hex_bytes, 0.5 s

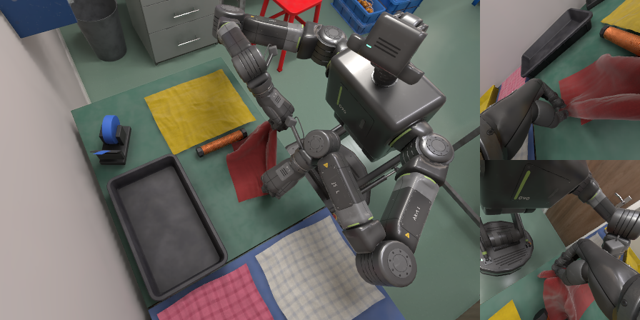R 157 745 508, 0 100 1, 86 0 -51, 0, tips 15 45 122, 24 47 125, 3 53 126, -10 43 56, -22 42 51. L 144 814 330, 1 100 0, 87 -1 49, 0, tips 18 -36 125, 21 -50 126, 7 -45 124, -10 -43 56, -22 -42 51. Base. Camera 1644, 6 89 45, 100 -7 0

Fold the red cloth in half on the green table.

8077FF7CD800800800FFF8008008008008008008017F17FD800800800800800800800800800800800800FFF800800800800800800800800800800800800800800800800800800
